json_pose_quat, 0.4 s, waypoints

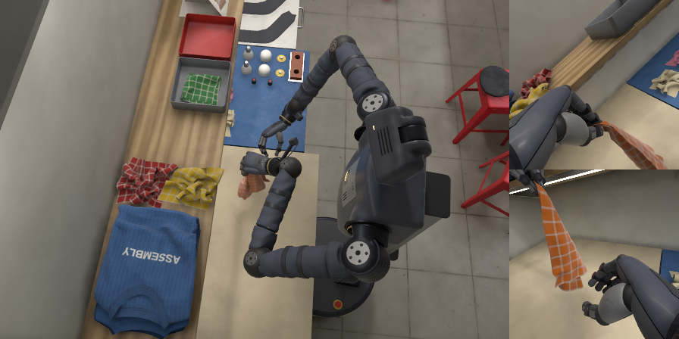R 378 -255 195, -14 72 -68, 95 29 11, 26, tips 15 27 124, 21 68 125, 4 68 125, -12 68 122, -28 70 109. L 440 -109 368, 23 -10 -97, -95 19 -24, 0, tips 13 -37 126, 19 -49 125, 5 -47 124, -13 -47 122, -27 -49 109. Base. Camera 326 503 1784, 6 -39 -92, -98 -19 1
{"right": {"position": [0.378, -0.255, 0.195], "rotation": [0.289, -0.527, -0.749, -0.279], "gripper": 0.026, "thumb": [0.015, 0.027, 0.124], "index": [0.021, 0.068, 0.125], "middle": [0.004, 0.068, 0.125], "ring": [-0.012, 0.068, 0.122], "little": [-0.028, 0.070, 0.109]}, "left": {"position": [0.440, -0.109, 0.368], "rotation": [0.056, -0.628, 0.768, -0.112], "gripper": 0.000, "thumb": [0.013, -0.037, 0.126], "index": [0.019, -0.049, 0.125], "middle": [0.005, -0.047, 0.124], "ring": [-0.013, -0.047, 0.122], "little": [-0.027, -0.049, 0.109]}, "base": [0.000, 0.000, 0.000]}

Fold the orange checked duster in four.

{"right": {"position": [0.360, -0.244, 0.193], "rotation": [0.295, -0.599, -0.665, -0.334], "thumb": [0.015, 0.026, 0.124]}, "left": {"position": [0.440, -0.109, 0.367], "thumb": [0.018, -0.064, 0.115], "index": [0.019, -0.035, 0.119], "middle": [0.005, -0.043, 0.122], "little": [-0.027, -0.050, 0.109]}}
